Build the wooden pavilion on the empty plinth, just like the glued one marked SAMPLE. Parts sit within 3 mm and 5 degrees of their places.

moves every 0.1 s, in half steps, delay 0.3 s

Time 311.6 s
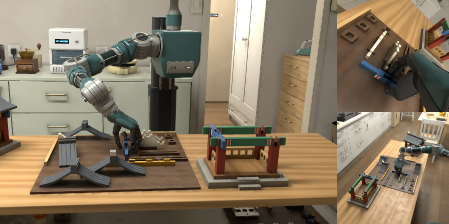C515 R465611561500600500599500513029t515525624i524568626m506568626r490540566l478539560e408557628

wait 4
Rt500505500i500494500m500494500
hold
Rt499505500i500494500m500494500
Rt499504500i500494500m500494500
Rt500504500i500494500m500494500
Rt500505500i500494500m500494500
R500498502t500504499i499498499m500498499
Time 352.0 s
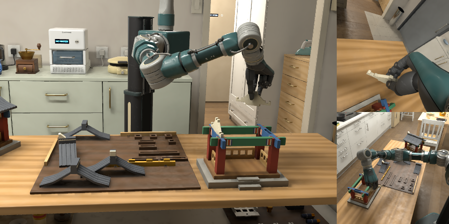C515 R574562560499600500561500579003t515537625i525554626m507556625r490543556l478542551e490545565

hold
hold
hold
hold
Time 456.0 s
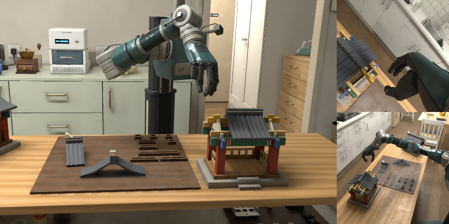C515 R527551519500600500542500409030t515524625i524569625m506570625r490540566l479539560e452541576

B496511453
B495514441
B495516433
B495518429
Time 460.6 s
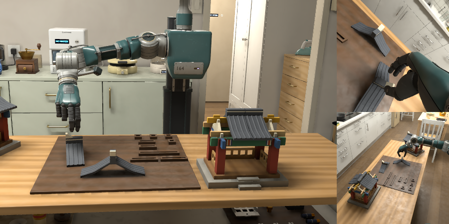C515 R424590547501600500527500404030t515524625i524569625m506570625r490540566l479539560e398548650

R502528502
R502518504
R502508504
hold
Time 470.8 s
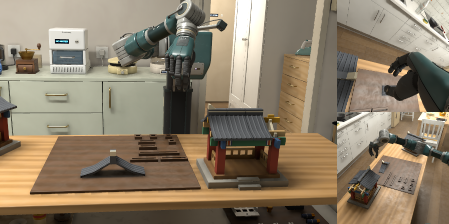C515 R512547521500600500474500403030t515524625i524569625m506569625r490540566l479539559e462532599

B514536499
R514500501 B518546499
B518548499
B516541499
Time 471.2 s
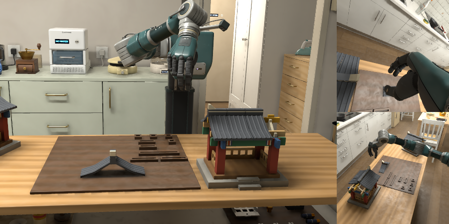C515 R516547520501600500474500403030t515524625i524569625m506569625r490540566l479539559e466532598

R490498505500500500500 B510527499
hold
hold
hold
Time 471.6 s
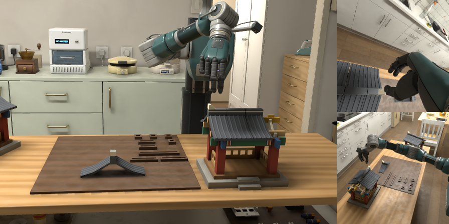C515 R538548515500600500474500403030t515524625i524569625m506569625r490540566l479539559e486532593

hold
hold
hold
hold
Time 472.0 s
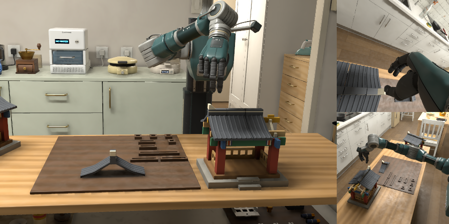C515 R536547515500600500474500403030t515524625i524569625m506569625r490540566l479539559e487532593

hold
hold
hold
R496500502
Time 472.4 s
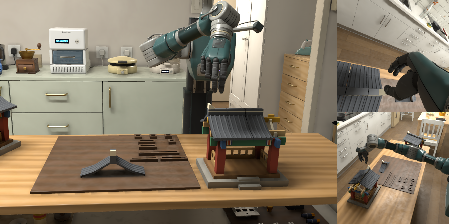C515 R537548515500600500474500403030t515524625i524569625m506569625r490540566l479539559e488532592

R470506502500508500500
R438512504500516500500
R410518504500524500500
R398520502500528500500
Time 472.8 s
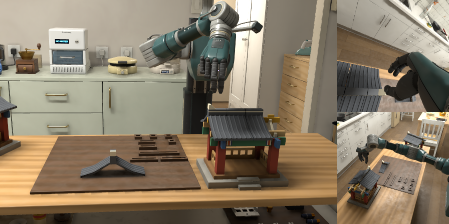C515 R537548515500600500474500403030t515524625i524569625m506569625r490540566l479539559e487532592

R394526503500532500500
R396526503500536502500e451510517
R398528502500538502500
R404528502498538502500
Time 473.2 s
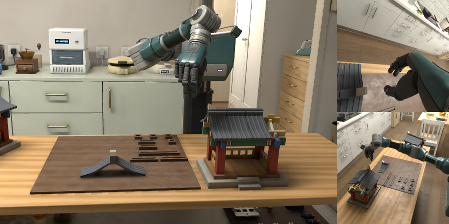C515 R517552515500600500457500410030t515524625i524569625m506569625r490540566l479539559e477536595

R412532502500538500500
R416532501500540500500
R422534503500540502500
R428534503500538502500
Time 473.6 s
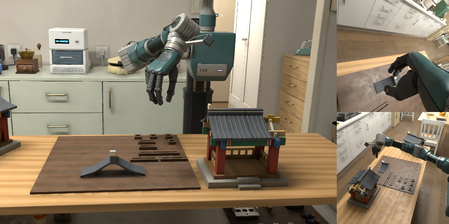C515 R495558514500600500434500425030t515524625i524569625m506569625r490540566l479539559e468539598

R432538504500538502500
R434540502498538500500
R440546502498538500500e502508500
R444552504500538502500
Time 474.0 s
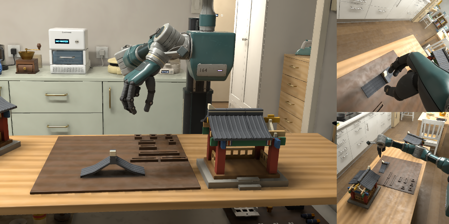C515 R478566514500600500415500447030t515524625i524569625m506569625r490540566l479539559e464541600

R454558503500534502500
R464562504500528502500
R476558504500520500500
R488550505500510500500
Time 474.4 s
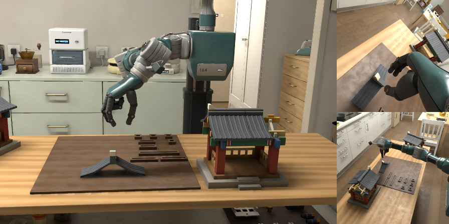C515 R465577514500600500404500473030t515524625i524569625m506569625r490540566l479539559e464544600

R498528504498504502500
hold
R502498502
hold
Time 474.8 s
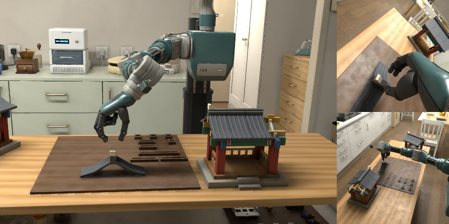C515 R461589514500600500401500484030t515524625i524569625m506569625r490540566l479539559e467548600

hold
hold
hold
R500496504
hold
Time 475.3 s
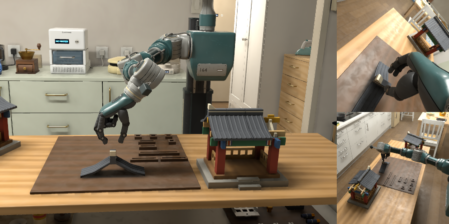C515 R461589514499600500401499485030t515524625i524569625m506569625r490540566l479539559e467549600

R500496504
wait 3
R502514502498500496500
R502530502496500494500
R500542502
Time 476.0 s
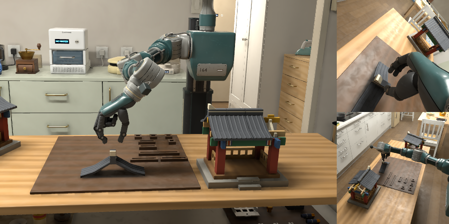C515 R460589514499600500401499485030t515524625i524569625m506569625r490540566l479539559e466549600

R502542502
R504536504
R502526504
R500512504
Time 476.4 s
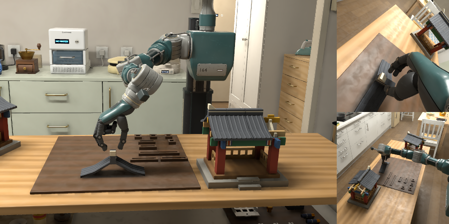C515 R460596514502600498401502485030t515524625i524569625m506569625r490540566l479539559e466552601

hold
hold
Rt500504500i500498500m500497500
Rt500506500i500496500m500495500
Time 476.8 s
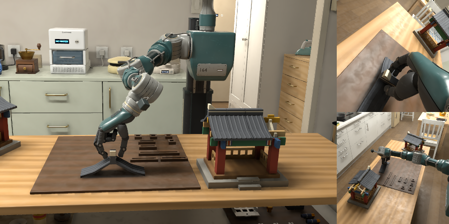C515 R461601514502600498401502485030t515524625i524569625m506569625r490540566l479539559e466555601

Rt500506500i500496500m500495500
Rt500505500i500496500m500495500
Rt500505500i500496500m500495500
Rt500505500i500496500m500495500
Rt500500499i500495500m500500499
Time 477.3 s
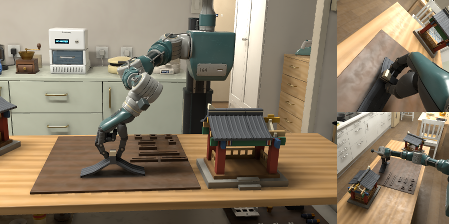C515 R461601514502600498401502485020t515530625i524565625m506564625r490540566l479539559e466555601

Rt500504499i499500500m500498499
Rt500510497i499498499m500496498r500500499
Rt501515496i499496498m500494498r500500497l501501498
R502496502t501517495i499493498m499492497
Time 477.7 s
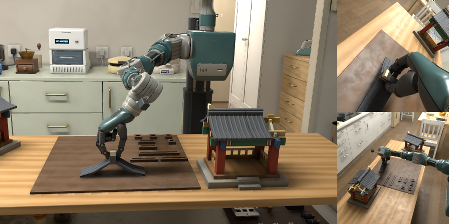C515 R461600514502600498401502485016t515531625i524562626m506562625r490540566l479539559e466555601

R502480502r500500497l501501497
R502458502t501515495r500500497
R502434504l500500498
R502418504r500500497l500500498e497460492
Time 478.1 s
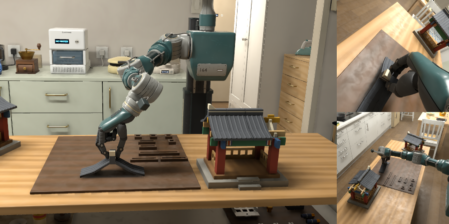C515 R461600514502600498401502485013t515534625i524562625m506562625r490540563l479539557e467555601

R502402502e501450490
R502394502r500501497l500501498e507446488
R504390504
R508392503500498500500r500501498l500501498
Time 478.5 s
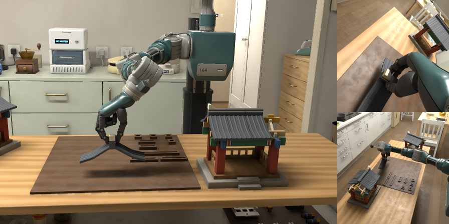C515 R460586514502600498401502485013t515534624i524562625m506562625r490540560l479540554e465549601

R526404504500486500500
R549420507500472500500
R563440510500464502500r499501499l500501499
R571454510500464502500
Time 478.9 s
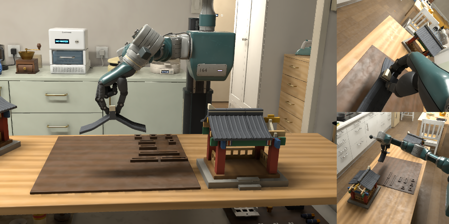C515 R461564514502600498401502483013t515534624i524562625m506562625r490541557l478541552e467538599

R579462509500464500500
R587466511502462500500
R593468512502462502500e516486495
R599470514500464502500e520484493
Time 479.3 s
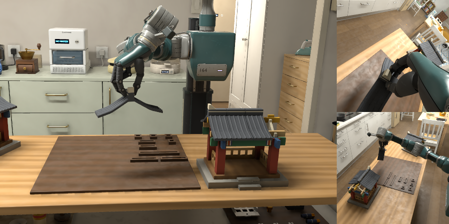C515 R475552515501600498409500459013t515534624i524562625m506562625r490542556l478542551e466534599

R605472513500466500500
R605476513502470500500
R601478512502474500500
R593482512500478500500
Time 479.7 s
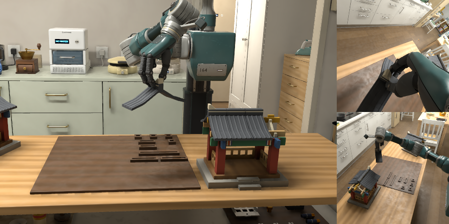C515 R494545518500600499423500436013t515534624i524562625m506562625r490542556l478542551e469532597

R577484511500482500500
R561488508500486500500
R534494506
R514498503
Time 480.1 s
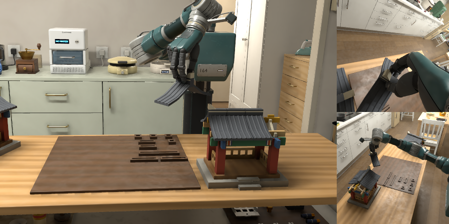C515 R515542520500600500436500423013t515534624i524562625m506562625r490542556l478542551e478530595

hold
hold
R535500508498492500500
R571504512498484500500e530498494
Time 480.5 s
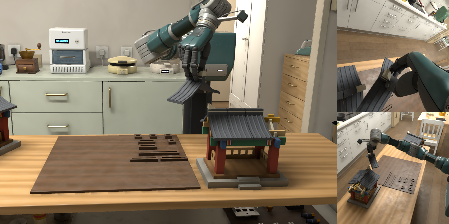C515 R521541520500600500440500420013t515534624i524562625m506562625r490542556l478542551e483530593

R599506514500476500500e544498493
R607506513500472500500e556498490
R611510513500468500500e554502495
R611512513498464500500e552494495
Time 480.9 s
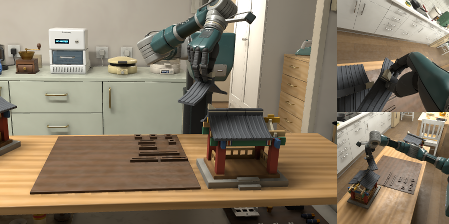C515 R530541521500600499446500416013t515534624i524562625m506562625r490542556l478542551e486530593

R605510513498462500500t500514495i499492497m500492497r500501499e540488499
R597510514498462500500e540494499
R589512512500462498500e540504499
R583516513500460498500e534512500
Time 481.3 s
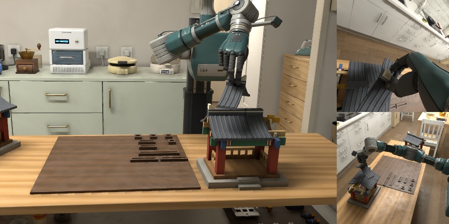C515 R553544524500600499468499405013t515534624i524562625m506562625r490542556l478542551e497529592

R575518511498460500500e530514500
R567524510498464500500e528516500
R551540507500470498500e516522499
R532554506500480498500
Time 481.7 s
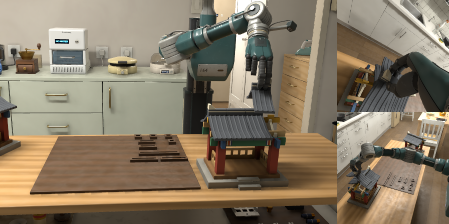C515 R572547526500600499496499400013t514533624i524561625m506561625r490543556l478542551e505529592

R516558505500490500500
R506550504
R502530504
hold
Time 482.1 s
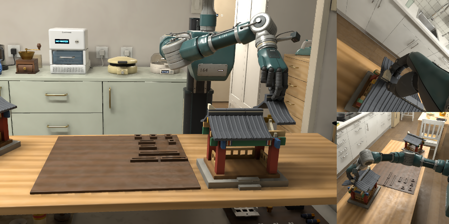C515 R581556527500600499515499401013t514533624i524561625m506561625r490543556l478542551e508533592

hold
hold
R500498502
R496500500500502498500t502515495i499494498
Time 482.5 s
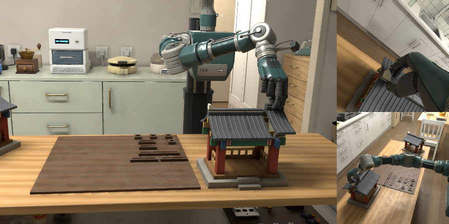C515 R581562527500600499515499401013t514533624i524561625m506561625r490543556l478542551e507538592

R492504501502504496500
R490506501502506496500
R492504501502506498500
R498506502
R502508502
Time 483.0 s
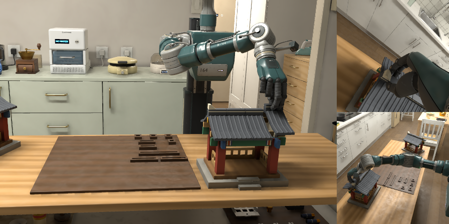C515 R580562527502600499514499401013t515533624i524562625m506561625r490543556l478542551e506538592

R502510502
R502508502
R502510504498500504500
R502512502498500506500
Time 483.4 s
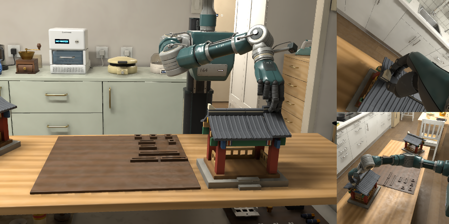C515 R579564526503600500511500401013t515533624i524562625m506561625r490543556l478542551e505539592

hold
R502502504500500502500
hold
hold
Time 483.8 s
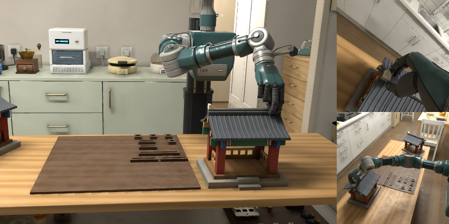C515 R579566526501600499512499401013t515533624i524561625m506561625r490543556l478542551e506540592

Rt501511497i499495499m500494498
Rt500504499i500498499m500498499
Rt500499500i500501500m500501500
Rt500499500m500501500
Rt500498500i500502500m500502500
Rt500498500i500503500m500502500
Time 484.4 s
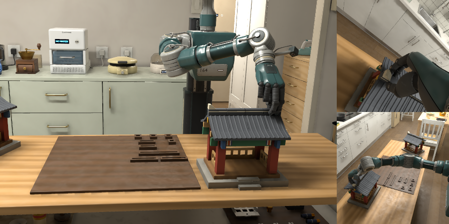C515 R579566526500600499512499401014t515532624i524562625m506562625r490543556l478542551e506540592

Rt500494500i500506500m500506500r500499501l500499501
Rt500490500i500510501m500510500r500499502l500500503
Ri500507501m500508500r500498506l500499504
Rr500499504l501497504
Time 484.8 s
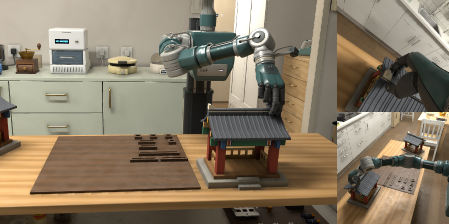C515 R579566526500600499512499401020t515530625i524565625m506564625r490543556l478542551e506540592

Rl501498505
Rr500498503
R502496502r500498503
R502482502r500499503l501500502
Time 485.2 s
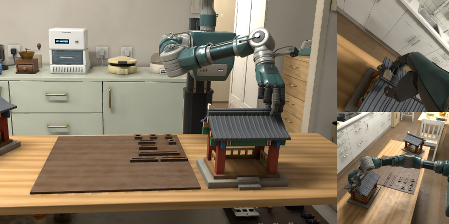C515 R579566526500600499512499401037t514521625i524573626m506573625r490541561l478539556e506540592

R502466502
R502458504r500501501
R502458504r500501501
R502474502r500501501
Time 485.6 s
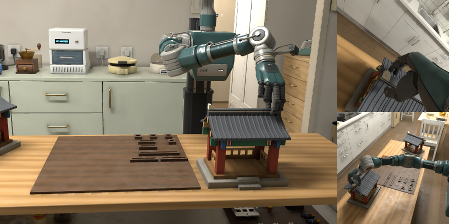C515 R579565526500600499512499401038t514520624i524573626m506573625r490539564l478539559e506539592

hold
hold
hold
hold
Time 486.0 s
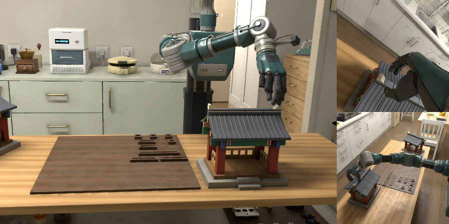C515 R579557526500600499512499401038t514520625i524573626m506573625r490540565l479539560e508535592

hold
R500500504
hold
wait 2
R501474508t501495500i500505500m500505500
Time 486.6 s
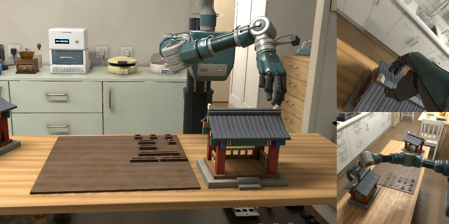C515 R579557526500600499512499401038t514520625i524573626m506573625r490540566l479539560e508535592

R499448516t501490500i500511500m500510500
R495440542t500485500i500515500m500515500e488470499
R486450571t500483500i500516500m500516500e470482498
R481462587t500482500i500516500m500517500e460488499
R480470591t500483498i500513499m500517499e454478501
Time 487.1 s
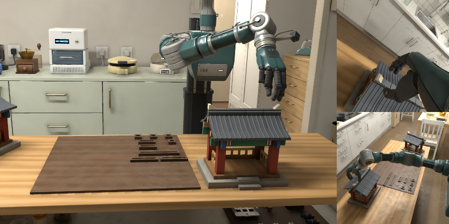C515 R579552528500600499512499401047t515516625i524578626m506579626r490540566l479539560e507533592

R480478593t500489498i500509498e454476503
R482480593i500506499m500506500e458476505
R485484587i500504499e464466506
R487488575e463452510
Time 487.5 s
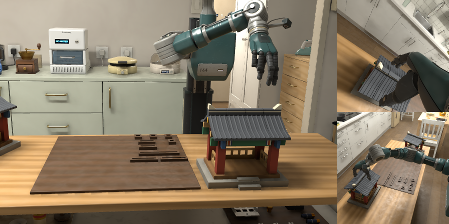C515 R575544544500600499512499401092t515493624i524600626m507600626r490540566l479539560e499529592

R488492561e467452512
R491494549e479466509
R496496530e490482505
Re496492502
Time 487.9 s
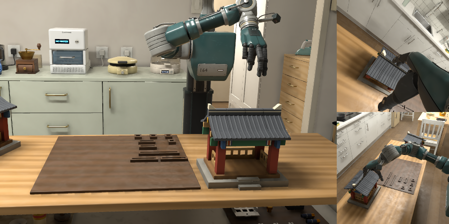C515 R571541561500600499512499401096t515488623i524606624m507606626r490540566l479539560e490522593

hold
hold
hold
hold
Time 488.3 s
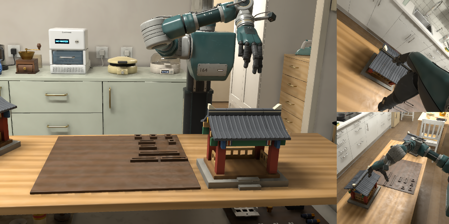C515 R570540568500600499512499401096t515488623i524606624m507606626r490540566l479539560e487516594

hold
hold
hold
hold
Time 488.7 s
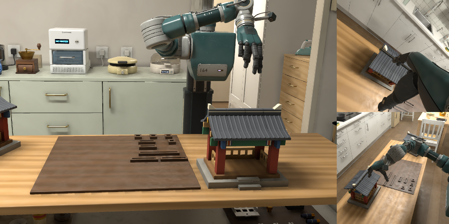C515 R570540568499600500512500401096t515488623i524606624m507606626r490540566l479539560e487516594

hold
hold
hold
hold
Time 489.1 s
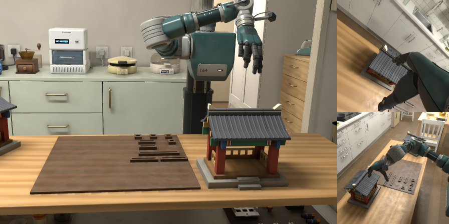C515 R570540568499600500512500401096t515488623i524606624m507606626r490540566l479539560e487516594

hold
hold
hold
hold
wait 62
done
